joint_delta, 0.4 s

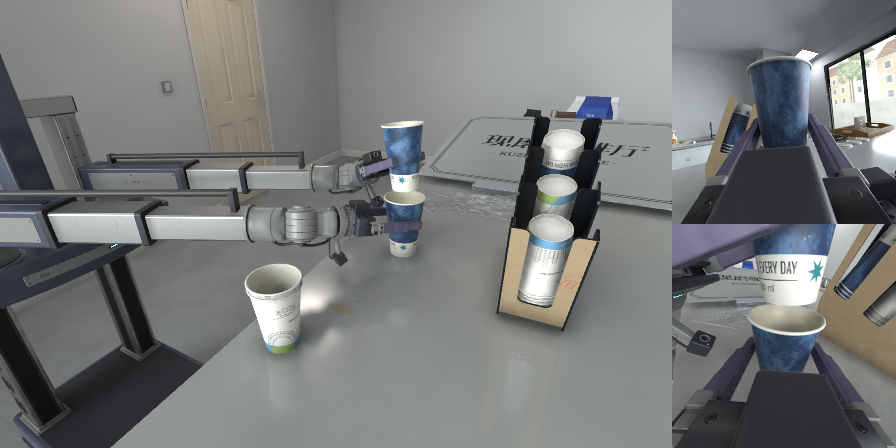R joints -23 185 185 72 -33 -75, 901 316 85, 58 80 -17, 81 -59 0, 80. L joints 21 148 160 118 -55 -107, 900 315 216, 80 -47 38, -51 -86 0, 65. Torso joints 536. Camera 1139 -373 406, -47 78 -42, 87 50 -5

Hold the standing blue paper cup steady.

R499502502541507467500 L500500500500500500499
